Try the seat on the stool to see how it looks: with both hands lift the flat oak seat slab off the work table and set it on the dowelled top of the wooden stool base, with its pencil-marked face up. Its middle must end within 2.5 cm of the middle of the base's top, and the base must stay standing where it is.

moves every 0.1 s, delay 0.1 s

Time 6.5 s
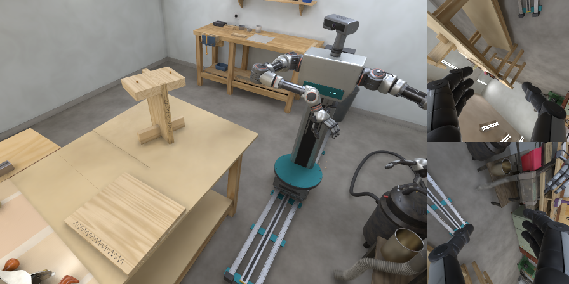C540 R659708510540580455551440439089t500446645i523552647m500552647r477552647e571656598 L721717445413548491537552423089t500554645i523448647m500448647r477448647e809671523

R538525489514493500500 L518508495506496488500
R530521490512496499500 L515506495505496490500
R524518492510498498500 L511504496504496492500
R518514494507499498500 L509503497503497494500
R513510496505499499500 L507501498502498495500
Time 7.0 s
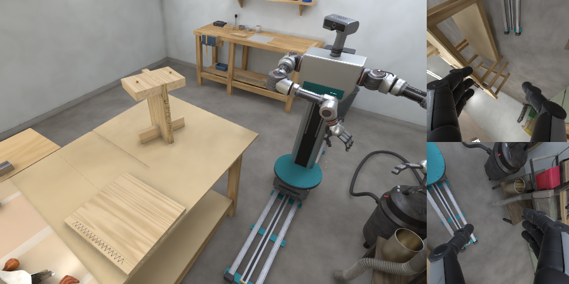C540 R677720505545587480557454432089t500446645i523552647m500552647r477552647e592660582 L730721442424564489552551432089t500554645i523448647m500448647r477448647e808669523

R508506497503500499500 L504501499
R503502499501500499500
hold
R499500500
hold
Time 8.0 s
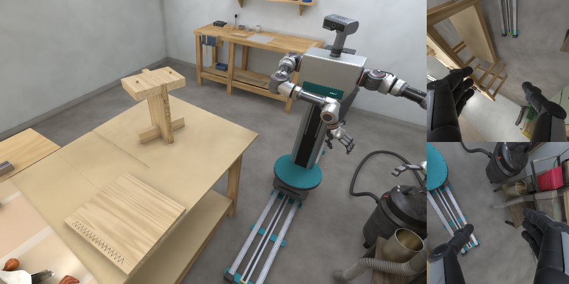C540 R676722503546587483556456430089t500446645i523552647m500552647r477552647e596663579 L727722439426567490554550432089t500554645i523448647m500448647r477448647e806668520

B520500481
B524501478
B528502475
B533502472
B537503469
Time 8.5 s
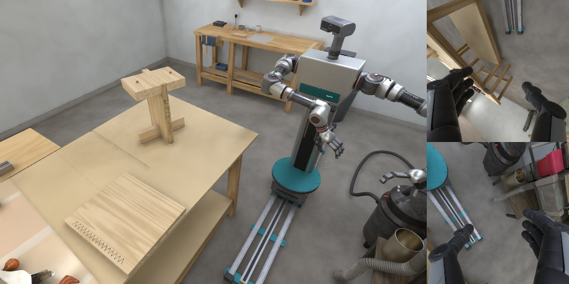C540 R658722494545587479550456426089t500446645i523552647m500552647r477552647e585663577 L703722426425567497548550428089t500554645i523448647m500448647r477448647e790668502

B540504466
B543506463
B547508460
B551509457
B554512455
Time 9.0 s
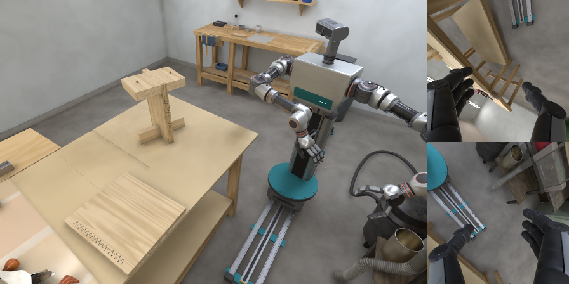C540 R625722480541587473539456419089t500446645i523552647m500552647r477552647e565663573 L660722407426567507537550422089t500554645i523448647m500448647r477448647e758668471

B556515453
B558518452
B560521450
B562524448
B563527447
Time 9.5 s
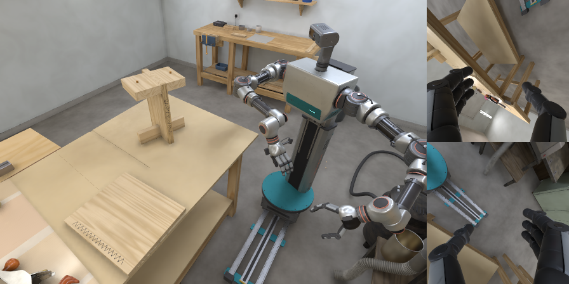C540 R583722464535587465523456413089t500446645i523552647m500552647r477552647e542663567 L604722385429567521522550416089t500554645i523448647m500448647r477448647e712668431

B564530447
B563534446
B562537445
B561540444
B559543445
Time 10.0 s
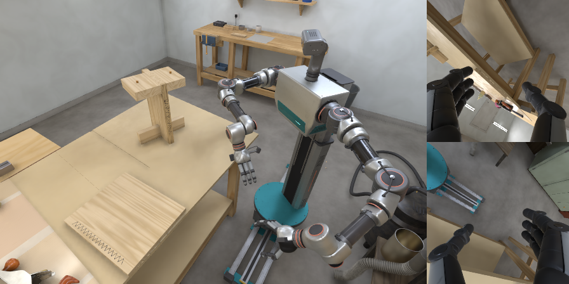C540 R538722450527587459504456410089t500446645i523552647m500552647r477552647e519663560 L541722368435567536503550413089t500554645i523448647m500448647r477448647e657668391

B557544445
B554545446
B550547446
B547549447
B544549449
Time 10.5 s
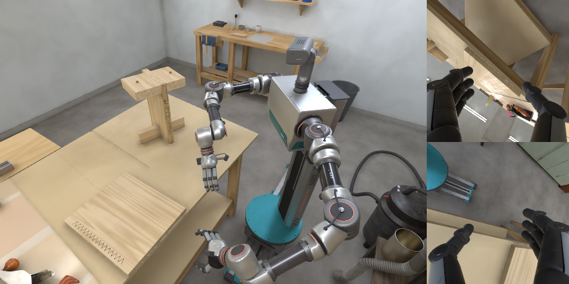C540 R497722440518587454485456411089t500446645i523552647m500552647r477552647e502663552 L483722360444567549485550415089t500554645i523448647m500448647r477448647e600668357

B540548450
B536547452
B533546454
B529545456
B526543458
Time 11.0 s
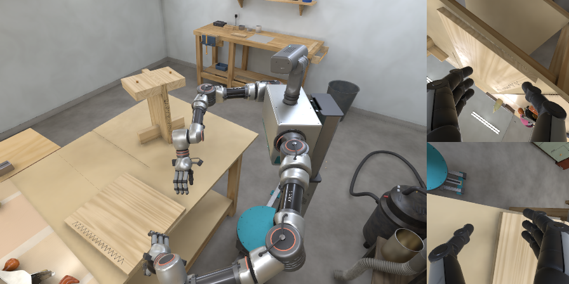C540 R467722436509587451469456416089t500446645i523552647m500552647r477552647e491663545 L438722359454567559469550419089t500554645i523448647m500448647r477448647e551668335

B523540460
B519538463
B516535466
B514531469
B512528472
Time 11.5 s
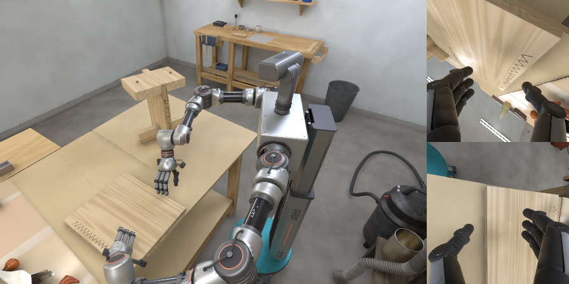C540 R447722435502587451457456421089t500446645i523552647m500552647r477552647e487663539 L408722363463567565458550424089t500554645i523448647m500448647r477448647e515668323

B509525476
B508521479
B507517482
B504514486
B502508490
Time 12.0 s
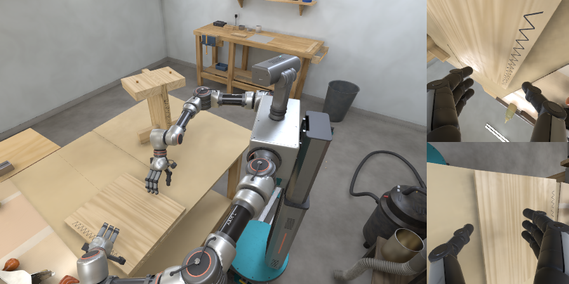C540 R438723436498587451450456425089t500446645i523552647m500552647r477552647e487663536 L393722368469567568451550428089t500554645i523448647m500448647r477448647e494668318

B501502493
hold
hold
hold
hold
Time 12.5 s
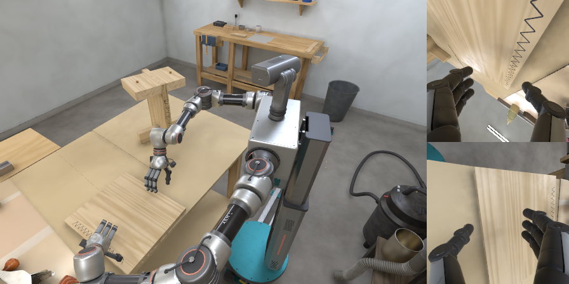C540 R437722438497587451449456426089t500446645i523552647m500552647r477552647e487663537 L391722371470567568450550429089t500554645i523448647m500448647r477448647e490668318

hold
hold
hold
R501507499 L503507497
R501515496500499500500 L504516494500499500500
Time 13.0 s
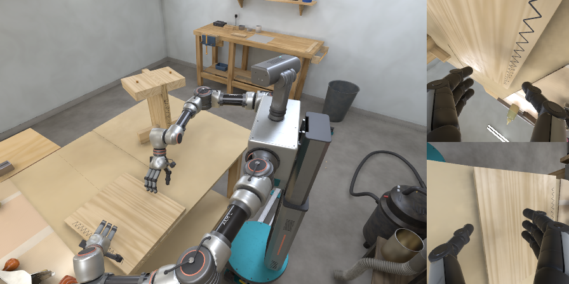C540 R437723437497587451449456426089t500446645i523552647m500552647r477552647e487663537 L391722370470567568450550429089t500554645i523448647m500448647r477448647e490668318

R501521495 L504522493500498500500
R501525496500499500500 L504525495500498500500
R499526496500499500500 L505526499
R497524494500499500500 L506524503500499500500
R495515490 L507515508
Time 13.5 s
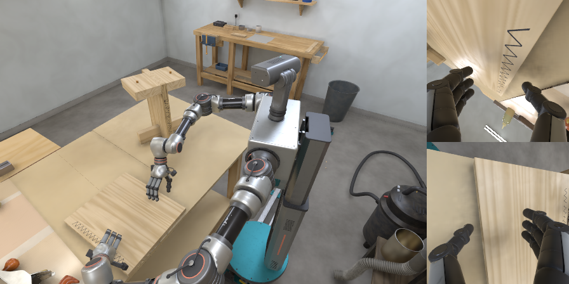C540 R437735435498587451450456425089t500446645i523552647m500552647r477552647e487670534 L393735368468567567452550428089t500554645i523448647m500448647r477448647e491671318

R493505487e499502483 L508505512
R490499485e498497478 L510499515
R489497483 L511497517
R489497483t500504501 L511497516t500498500
R490498484t500512502 L510499515t500491501
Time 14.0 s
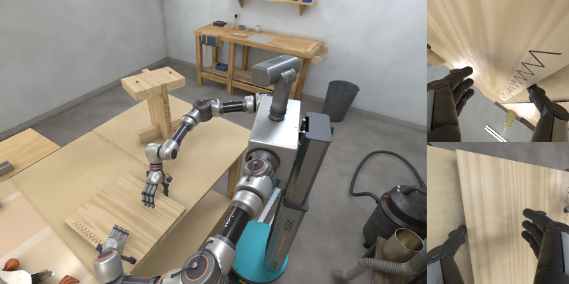C540 R433737428499588452450458424102t500433642i523552647m500552647r477552647e487672523 L398736374467567566452549427100t500566643i523448647m500448647r477448647e494671316

R491498486t500520504 L509500513t500483503
R492498488t500529506 L508500512t500475504
R494498490t500537507 L508500511t500469505
R495498491t500544507 L508500510t500463505
R496497491t500550507 L508500510t500458505
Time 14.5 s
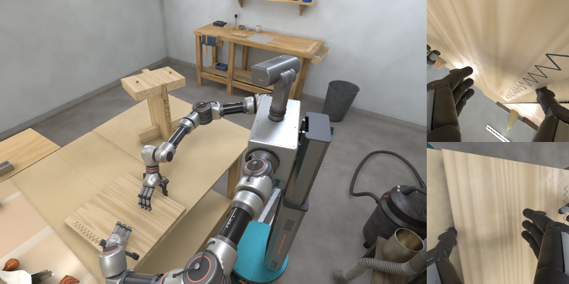C540 R431737425500588453449460424116t500419638i523552647m500552647r477552647e487672516 L400736377466567566451547426112t500577640i523448647m500448647r477448647e495670315

R498497491t500555505 L509500510t500453504
R501497491t500560504 L512500510t500449503
R505497490t500560503 L515500509t500445502
R510497489 L519500509t500443501
R514497488 L523500509t500444501
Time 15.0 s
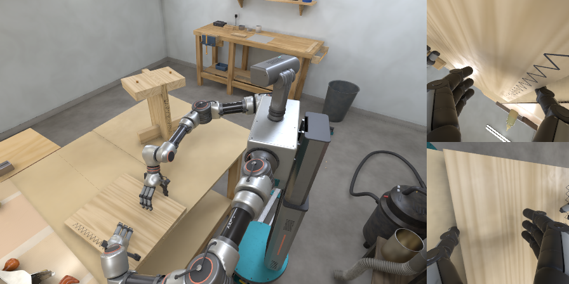C540 R432737425500589454450460423111t500423639i523552647m500552647r477552647e487672517 L402736376465568565451546426111t500576640i523448647m500448647r477448647e497669314

R520497487 L527500509
R524497486e500498511 L531499509
R528497486e500496511 L535499508
R531497486 L538500507t500445500
R535497486t500551500 L542500507
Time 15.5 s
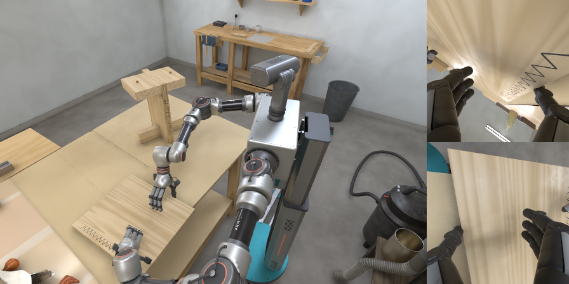C540 R445737424499589454451460423105t500430641i523552647m500552647r477552647e486669524 L413736373465568564452546425108t500574640i523448647m500448647r477448647e506666310

R538496485495500501500 L546500508504501497500
R539496484 L548499508
R539496483e500498502 L547499508e529492494
R535496484t500549499 L543499509e527495495
R529497486 L539499510
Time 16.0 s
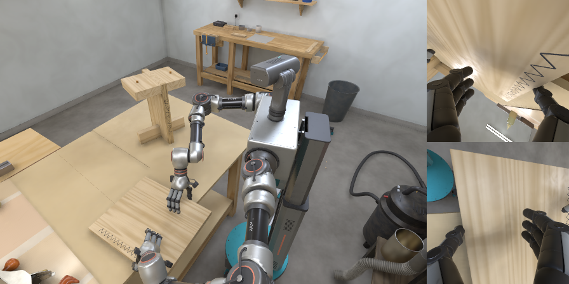C540 R465737421500589454451460423104t500431642i523552647m500552647r477552647e486667529 L433736369464568564453546425107t500572641i523448647m500448647r477448647e523659305

R522497487 L533499510
R518496488496500501500 L528499511
R512496488t500550498 L522500512
R509497491 L516500510
R512499505 L504502498
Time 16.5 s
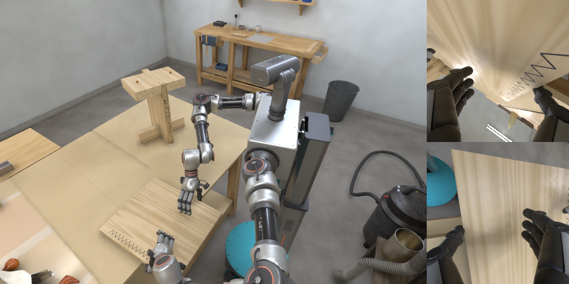C540 R476737419500589454452460422103t500432642i523552647m500552647r477552647e486667529 L444736368464568564452546425107t500572641i523448647m500448647r477448647e533656304

R517501518 L492504485
R518500523 L487503481
R515499522t500527496 L487499481502500498500
R509500514t500511498 L493499489t500482496
R503500505t500480504 L497500496t500507502
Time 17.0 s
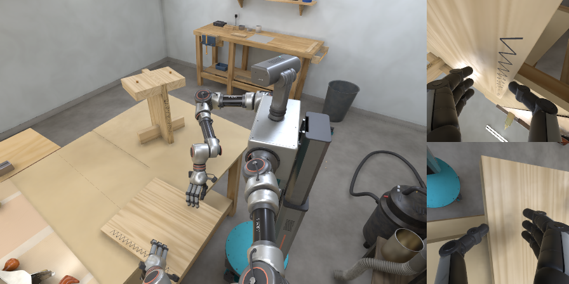C540 R484738429499587451452457424058t500477641i523552647m500552647r477552647e488669541 L438737358467567566453549427060t500525642i523448647m500448647r477448647e530658304

Rt500471504 Lt500525504
Rt500472503 Lt500529504
Rt500482500 Lt500522501
Lt500513500
R501500501
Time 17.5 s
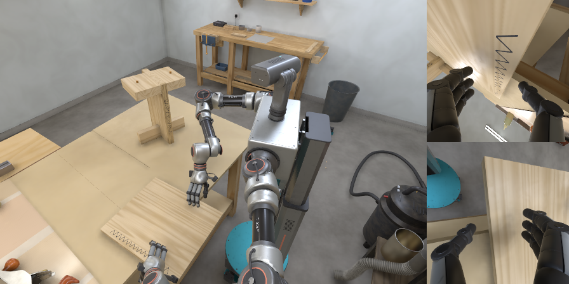C540 R484738430499587451451457424086t500449645i523552647m500552647r477552647e489669542 L438737358467567567453550427084t500549645i523448647m500448647r477448647e529658304

R503499500499499504500 L501499497502503500500
R506496499497498509500 L502497493504507499500
R509495499496497512500 L503497491505510497500
R511495499495496515500 L504497491506513496500
R511496498494495516500 L503497491507514496500
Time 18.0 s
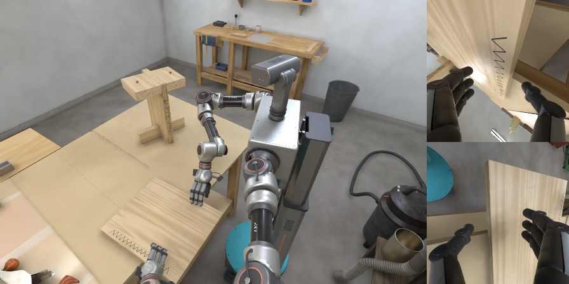C540 R487736429488584447462447424088t500446645i523552647m500552647r477552647e489672544 L440736355478563574446555436088t500554645i523448647m500448647r477448647e527659304

R510497498494495516500e505521506 L502499492507514497500
R509499498494496516500e505521506 L501500493507514497500
R508501498494496516500e507525505 L501501494507514496500
R507503498494495516500 L501504495507514496500
R507505498494495516500 L501506496506514497500
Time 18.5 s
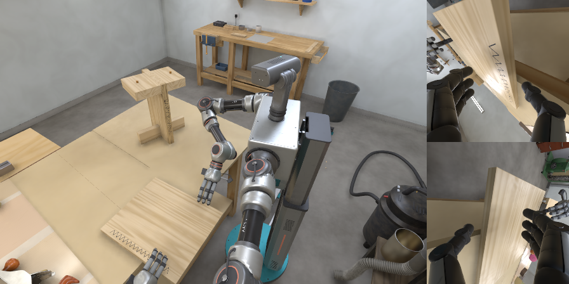C540 R492735428469571437488431429089t500446645i523552647m500552647r477552647e492684548 L441735351503553585436567461088t500554645i523448647m500448647r477448647e515664307

R506509498495496516500 L500508497506514497500
R505511498494496516500 L500510498507514496500
R503513498494495516500 L499513499507514496500
R503516498494495516500 L498515500506514497500
R497515492495497513500e513525500 L502513509505512497500
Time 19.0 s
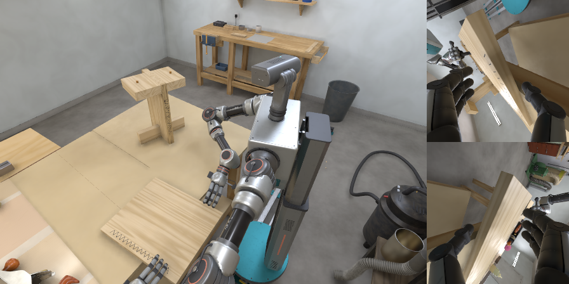C540 R495740426456552427517425436089t500446645i523552647m500552647r477552647e500701550 L442741349529541587434574488088t500554645i523448647m500448647r477448647e497673315

R488511484497498509500 L507510521503508498500
R483506479498498505500 L510507526502504499500
R483502479 L510502525
R490499485503500505500 L508499517502500505500
R499499493507501511500t500503500i500499500m500499500r500499500 L507498505506500511500t500498500i500501500m500501500r500501500
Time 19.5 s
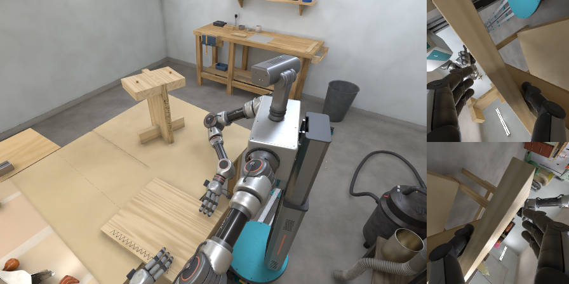C540 R487744417452543424528426440089t500446645i523552647m500552647r477552647e502709545 L446744360539535585434575499088t500554645i523448647m500448647r477448647e492677318

R505498497508500513500i500497500m500497500r500497500e492492483 L506498497508500514500t500496500
R506497496508500514500e491491482 L505499496509499514500t500492500i500503500m500503500r500503500
R506496497508500513500t500505501 L505498497508499513500t500487499i500505500m500505500r500505500
R505495498508500512500t500503501i500499500 L505497498507500512500t500481499i500508500m500508500r500508500
R504494499508500511500t500506501i500495501m500498500r500498500 L504494499506500511500t500484499i500507500m500505500r500505500
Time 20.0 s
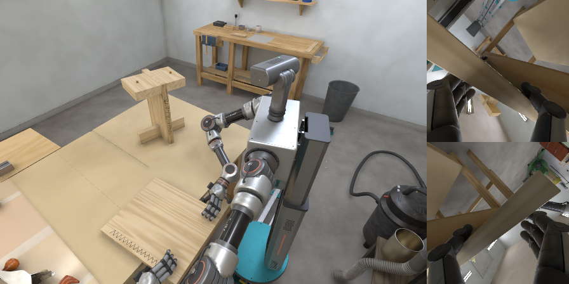C540 R489744415442541429543442431088t500444644i523553646m500550647r477550647e499707536 L449745360531530590419559508082t500551645i523448646m500451647r477451647e497675315

R503492500508500510500t500512501i500491501m500496500r500496500 L503491500504500512500t500489500i500507501
R503488499507500507500t500518501i500487501m500493500r500493500 L503488500502500510500t500495501i500507501m500499500r500499500
R502485499 L502485501t500498501i500509501m500497500r500497500
R501485500t500516501i500487501e490482492 L501485502500501507500t500499501i500508501m500496500r500496500
R500487500t500513501i500488501m500499500r500499500e490482493 L500486503t500499500i500508501m500496500r500496500
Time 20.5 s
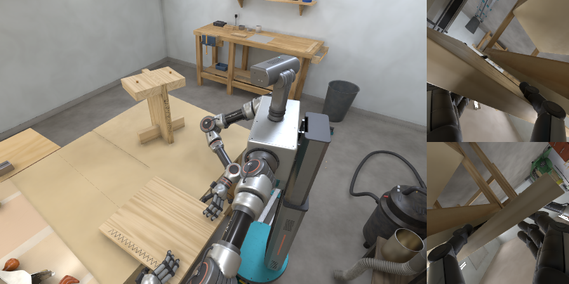C540 R490741415438539432547448428081t500445645i523556646m500544647r477544647e498706533 L449741359529526592416553511079t500550645i523442645m500453647r477453647e499674313

R501490500t500510501i500489501m500502500r500502500e493487494 L500489503t500499500m500497500r500497500
Rt500508501i500490501m500503500r500503500 L501493502i500507501
Rt500506500i500491501m500504500r500504500 Lt500496501i500508502
Rt500506500i500492501m500504500r500504500 Lt500493501i500509502m500501500r500501500
Rt500505501i500493501 Lt500490501i500512502m500503500r500503500
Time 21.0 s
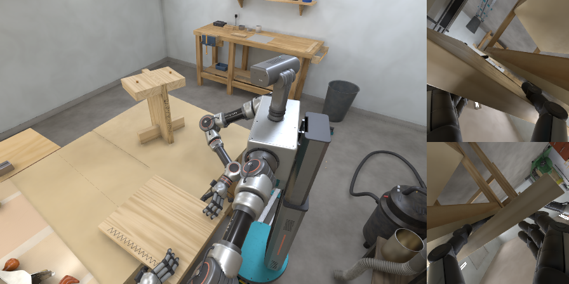C540 R490739415438539432546448428086t500442644i523555646m500546647r477546647e497704533 L449739359529525592416553512085t500553644i523443646m500450647r477450647e500673313

R499491501t500507501 L499491502t500486500i500514501m500504500r500504500
R496485501t500509501i500493501 L496485503t500486500i500515501m500504500r500504500
R493477502t500513501i500492501m500499500r500499500 L493476504t500488500i500512501
R490467504t500515501i500491501m500497500r500497500 L490466504t500492501m500501500r500501500
R487457506t500517501i500489501m500496500r500496500e485461503 L486457506t500494501i500511501m500499500r500499500
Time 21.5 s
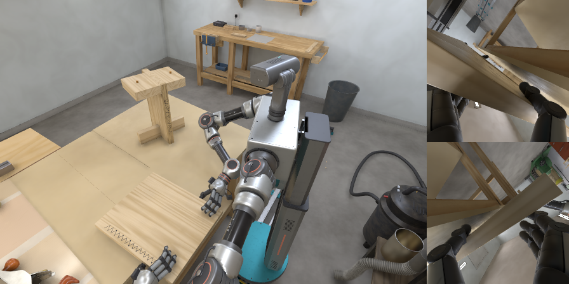C540 R487732416438539432546448428088t500442644i523554646m500548647r477548647e496701534 L447732360529525592416553512077t500548644i523443646m500454647r477454647e501672313

R484451507e484453504 L484450507t500496501i500510501m500498500r500498500
R483448508505499503500t500514501i500489501e486451506 L483447508498500507500t500497501i500509501m500496500r500496500
R484447508t500511501i500489501m500500501r500500501e488449508 L484446509t500498501i500508501m500496500r500496500
R485446509t500509501i500490501m500501500r500501500e490445510 L485446510t500498500
R486445510505498504500t500508501i500491501m500502500r500502500e494445510 L486446510
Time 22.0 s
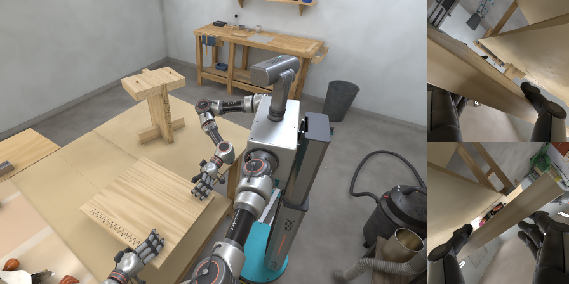C540 R478707420439539431546447429083t500444645i523555646m500545647r477545647e490683540 L437708363529526592416554511083t500552645i523442646m500451647r477451647e502668312

R487446511t500508501m500502500r500502500e497446512 L487446511499500506500t500493500i500510501m500501500r500501500
R488446512t500507501i500492501m500502500r500502500e500442514 L488445512t500490500i500511501m500503500r500503500
R489446514505498503500e505440515 L490446514499500507500t500489500i500513501
R490446515t500509501i500491501e508443518 L491446515499499507500i500511501m500503500r500503500
R492446516504498503500t500511501i500490501m500499500r500499500e512445518 L493446516t500492501
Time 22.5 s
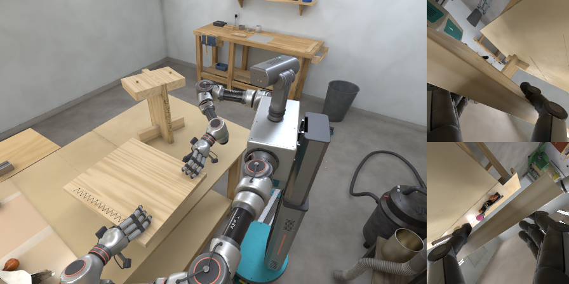C540 R469680426440540430547447429087t500442645i523555646m500547647r477547647e490660550 L430681369528526592417555510080t500550644i523443646m500452647r477452647e498665313

R494446518t500513501e516445520 L495447517499500507500t500493501m500500501r500500501
R495447521505498504500t500514501i500489501m500498500r500498500e521444521 L497447519499499506500t500495501i500510501m500499500r500499500
R496448523505498504500e525446523 L498448521t500496501i500509501m500498500r500498500e491488505
R498449525505497504500e529450524 L501449524499499507500
R500450528e533452524 L504450526499499507500t500496501m500498500r500498500
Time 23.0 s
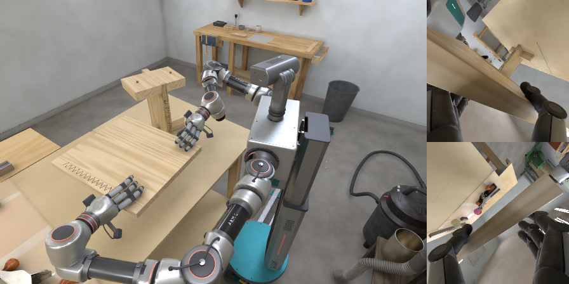C540 R465654437442540429547446431084t500444645i523555646m500545647r477545647e499637562 L426654379527526593417556508081t500551644i523442645m500452647r477452647e493661316

R503452531505497504500t500511501i500489501e538453525 L506454529499499507500
R505454533505497504500e542457526 L509456531499498507500
R506458537505497504500t500510501i500490501m500501500r500501500e546462527 L511459534t500493501m500501500r500501500
R508461540505497504500e549467527 L513463537499498507500t500491501i500511502m500502500r500502500
R510465543505497505500t500509501i500491501e549475527 L515467541t500490500i500512502m500503500r500503500
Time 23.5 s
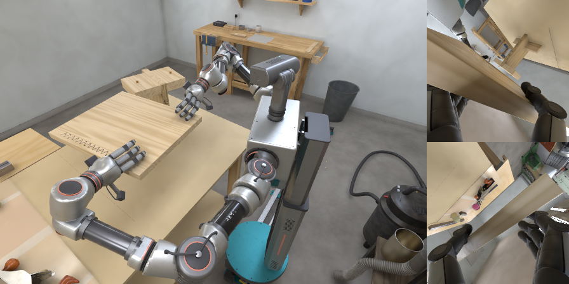C540 R465632455445540427550445433084t500443645i523555646m500545647r477545647e519620578 L429632396523526594417556505083t500552645i523442645m500451647r477451647e488656320

R511469545505497505500t500510501m500501500r500501500e547484526 L517471542498498507500t500490500
R511474547505497504500e543494525 L517476544
R511479548505497504500t500511501e537504525 L517480546499498507500t500493500
R511483549505497504500e532513525 L516484547499498507500i500511501m500499500r500499500
R510486550505497504500t500512501e528518523 L515488548498498507500t500495501
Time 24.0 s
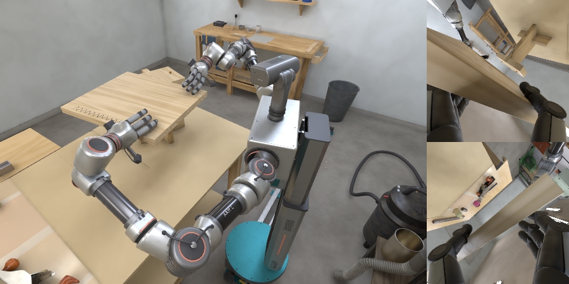C540 R470619481447539424553445435085t500443645i523555646m500546647r477546647e543617595 L436619420519526595417556501078t500549644i523442646m500454647r477454647e483651324

R509490551505497504500i500490501m500499500r500499500e525522521 L514491549t500496501i500510501m500498500r500498500
R508492551505497504500t500513501e523522518 L513494549499499506500t500496501m500498500r500498500
R507495551505497504500e523520515 L511497549499498506500t500496501
R505497551505497504500e521520513 L510499549498498507500
R504499551e519519511 L508500549t500494501
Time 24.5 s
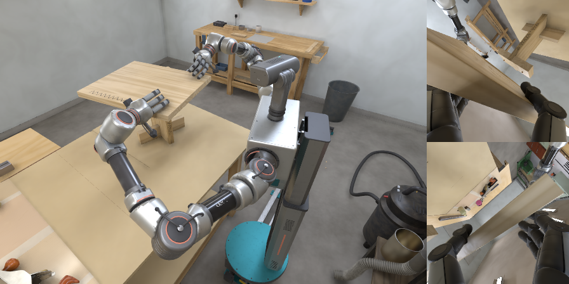C540 R474617510450539422555445437085t500443645i523555646m500545647r477545647e558631607 L442617448516526595417556498082t500552645i523442646m500452647r477452647e475646332

R502500551505498504500e518517509 L506502549498499507500t500492500i500511501m500501500r500501500
R500501551505497504500e515513506 L504504549t500491500
R498503550t500511501e512513505 L502504549498499506500t500490500i500512501m500502500r500502500
R497503549e509511504 L499505549
R495504549505498504500m500501500r500501500e507509503 L497505548498499507500
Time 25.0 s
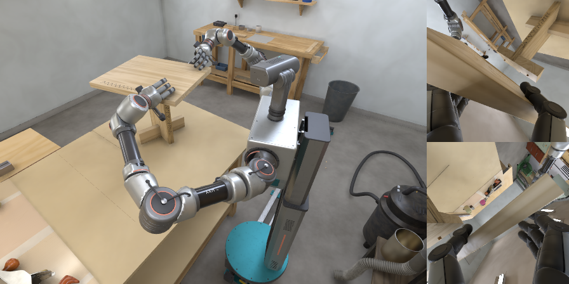C540 R474620538452539421557445439084t500444645i523556646m500545647r477545647e569642612 L443620476514526595417556497080t500550644i523442646m500453647r477453647e464641347

R493505549i500491501e502505501 L495506548t500493501
R492505548e499503500 L494506548t500494501i500511502m500499500r500499500
R490505548 L492507548t500495501i500510502
R489505547i500490501 L490507547t500495501m500498500r500498500
R489505542505498504500t500512501m500499500r500499500 L489506542t500495501
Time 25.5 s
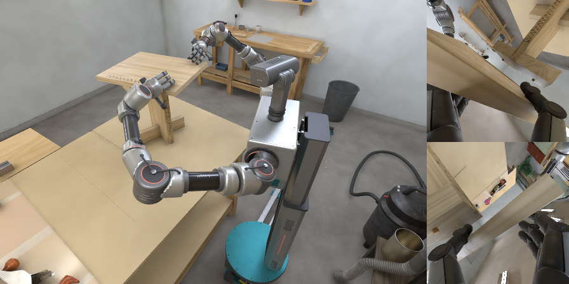C540 R468625567453539421557445439085t500444645i523556646m500546647r477546647e570646613 L439625504513526596417556496081t500551645i523442646m500453647r477453647e454639369

R489504536 L490505537498499507500i500510501
R491502529 L491503530t500493501i500511501m500501500r500501500
R493500522e490496497 L493502523t500491500
R495498515e492495497 L495500516t500489500i500512501m500502500r500502500
R497497510e495497497 L497499511
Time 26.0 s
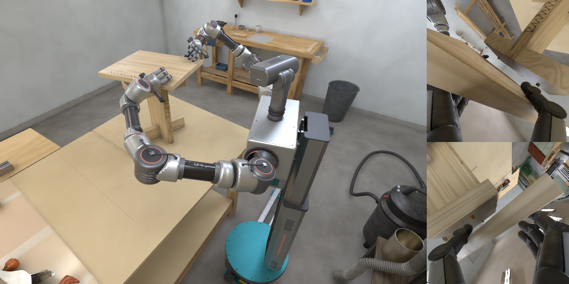C540 R462630586454539420558445440084t500444645i523556646m500545647r477545647e563647612 L433629523512526596417556495081t500551645i523443646m500452647r477452647e450640389

R500496504 L500498505
R502495499 L501497500t500493501
Rt500511501m500501500r500501500 Li500511501
Lt500494501m500499500r500499500
L503496497t500495501i500510501
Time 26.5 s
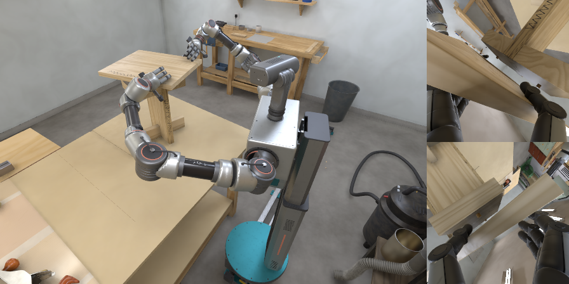C540 R461630589454539420558445440084t500444645i523556646m500546647r477546647e561646611 L432630526512526596417556495080t500550644i523442646m500453647r477453647e449641394

R503497497 L503499498m500498500r500498500
R504501496505499505500 L503504497t500495501
R504504496506499505500t500512501 L504508497
R504506495m500499500r500499500 L504510496498501507500t500493500m500501500r500501500
R504505495 L503509496t500491500i500511501
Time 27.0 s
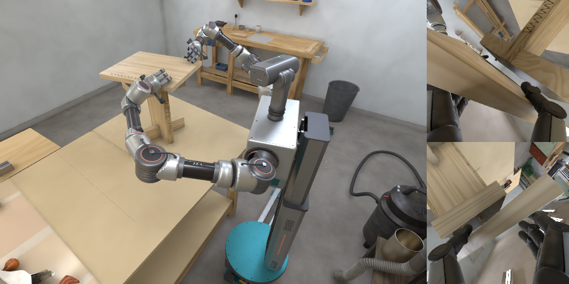C540 R461634589454540421558446439085t500444645i523556646m500546647r477546647e562647612 L432634526512526596417556495083t500552645i523442646m500452647r477452647e449642393

R504503495 L503507496498500506500t500490500i500512501m500502500r500502500
R504502496 L503505497
R504501496 L503504497t500492501
R504500496 L503503497498501507500t500493501i500511501
R503500496 L502502497t500494501m500499500r500499500
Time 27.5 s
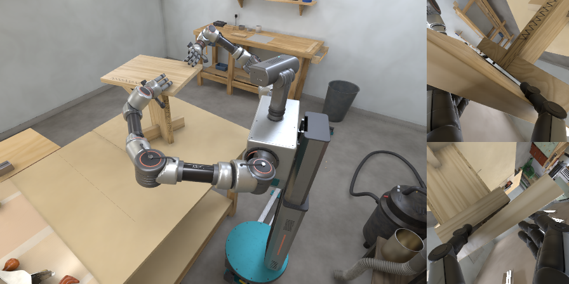C540 R461638589454540421558446439084t500444645i523556646m500545647r477545647e564649612 L432639525512525596417556496079t500550644i523442646m500453647r477453647e448646391

R503498496 L502500497i500510501
R503496496t500510501m500501500r500501500 Lt500495501m500498500r500498500
R503496496505499504500
hold
R502499496t500509501i500491501 L503499498i500509501
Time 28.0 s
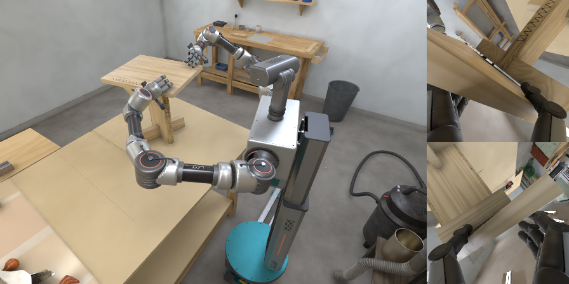C540 R461639588453540421558447438084t500444645i523556646m500546647r477546647e564650613 L432640525512525596417556496082t500552645i523442646m500452647r477452647e448648391

R501499496503499501500t500504500i500496500 L502499499496500503500t500497500i500504501
R500498497502499497500t500499500i500501500 L500498499495500500500t500500499i500499500
R498499498500499493500m500501500r500501500 L498498500494501495500t500501500m500499500r500499500
R495500499497500490500t500498500i500502500m500502500r500502500 L496499501492501491500t500503500i500498500m500498500r500498500
R493502500495500486500t500498500i500503500m500503500r500503500e482491494 L493500501492500488500t500503500i500497500m500497500r500497500
